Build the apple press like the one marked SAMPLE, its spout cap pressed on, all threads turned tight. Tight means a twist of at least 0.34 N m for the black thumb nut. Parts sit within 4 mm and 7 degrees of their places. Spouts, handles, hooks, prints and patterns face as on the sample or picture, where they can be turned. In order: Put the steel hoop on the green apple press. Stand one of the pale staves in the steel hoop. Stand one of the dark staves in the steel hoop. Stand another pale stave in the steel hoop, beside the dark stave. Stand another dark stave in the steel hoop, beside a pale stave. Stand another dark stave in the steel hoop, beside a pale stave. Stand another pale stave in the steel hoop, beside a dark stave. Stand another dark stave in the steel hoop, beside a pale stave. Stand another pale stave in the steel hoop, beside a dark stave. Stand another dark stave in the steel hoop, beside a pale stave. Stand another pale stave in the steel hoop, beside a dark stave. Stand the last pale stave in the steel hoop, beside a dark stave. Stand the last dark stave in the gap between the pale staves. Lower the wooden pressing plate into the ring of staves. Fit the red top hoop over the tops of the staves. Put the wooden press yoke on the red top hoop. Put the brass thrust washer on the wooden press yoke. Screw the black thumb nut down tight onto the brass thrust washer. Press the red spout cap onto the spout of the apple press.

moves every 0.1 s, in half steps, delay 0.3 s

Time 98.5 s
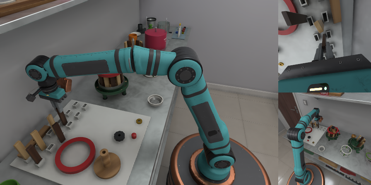C540 R402650394500600500406500534010

R510428528501498502500
R516434556501496502500
R525450589500494500500
R529464608500494500500
R532478620500492500500
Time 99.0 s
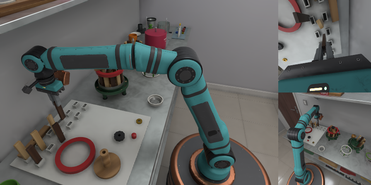C540 R402638395500600500406500534010

R533482622500492500500
R534486621502492499500
R534486623502494499500
R535488623502494499500
R535488623500492500500
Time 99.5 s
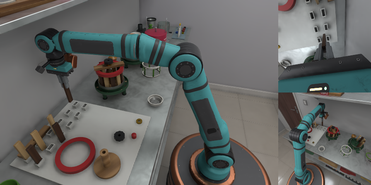C540 R408631419500600499404500528010

R536488623500492500500
R537488623502492501500
R539488622502492501500
R539488620502492500500
R543488620500494500500
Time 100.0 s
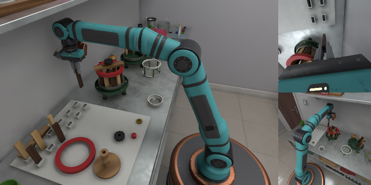C540 R415628448500600499403500523010

R545490620500494500500
R550490619502492500500
R555492616502492500500
R560492612502492500500
R566490610500492500500
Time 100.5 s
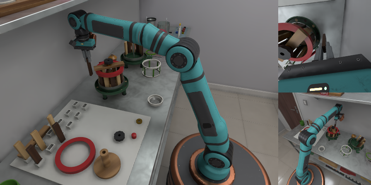C540 R424627476500600499401500517010

R571490608502492500500
R573492606502492500500
R575492603502492500500
R578492601500492500500
R578492602500492500500
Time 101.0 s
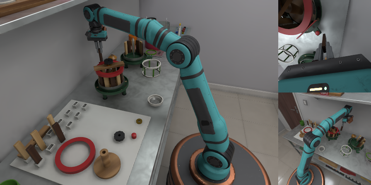C540 R437625502500600500401500511010

R579494603500492500500
R580494602502492500500
R580496601502492500500
R575502594502494500500
R563510585500494500500
